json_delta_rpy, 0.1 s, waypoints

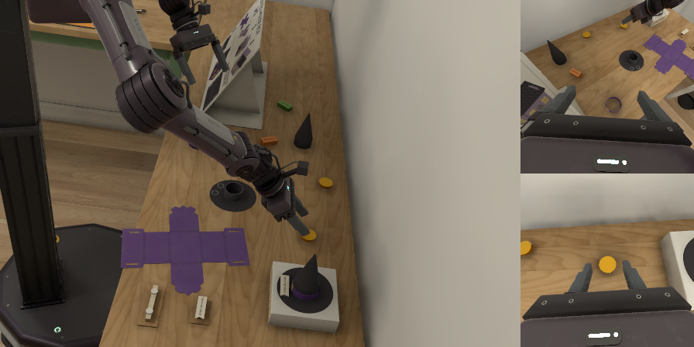R 509 -430 53, 63 -21 -75, -32 -95 -1, 54. L 375 3 204, 34 -62 -71, -88 -48 0, 110. Base. Camera 2 -1275 965, 32 71 -63, 94 -30 13

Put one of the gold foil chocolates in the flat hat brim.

{"right": {"position": {"x": 1.4, "y": -0.4, "z": -2.0}, "rotation": {"roll": 0.4, "pitch": 0.6, "yaw": 0.0}}, "left": {"position": {"x": 0.2, "y": -0.1, "z": -0.2}}, "base": {"forward": -0.7, "left": -0.4, "turn_left": 0.0}}
